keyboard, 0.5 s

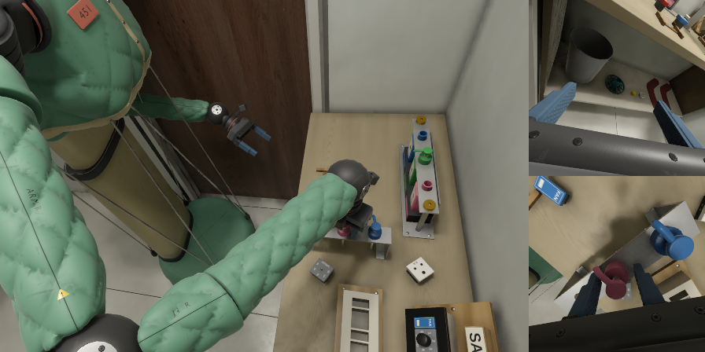R 72 768 374, 0 100 0, 80 0 -60, 46. L -174 937 830, 75 44 -50, -38 -33 -86, 110. Base. Camera 1693, -14 80 58, 99 17 0

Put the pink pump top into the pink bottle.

R> x21
